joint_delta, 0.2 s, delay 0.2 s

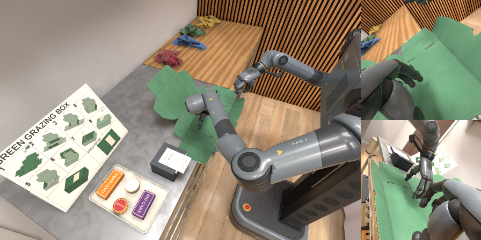R joints -18 28 -6 139 54 -65 -30, 422 -156 919, 20 24 -95, 58 75 31, 27, tips 17 16 109, 27 76 110, 6 44 75, -13 40 67. L joints 48 46 -62 96 85 -52 -37, 544 45 849, 0 0 -100, -10 100 0, 88, tips 17 5 123, 28 -99 124, 6 -99 125, -17 -99 121. Torso joints 692. Base. Camera 356 658 1555, 30 -59 -75, -89 -45 -1

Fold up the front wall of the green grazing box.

R492493483503483511500503t500498499i500502499m500500500r500500501 L493499497498495507499499t500500500i500500500m500500499r500501500 B500500500
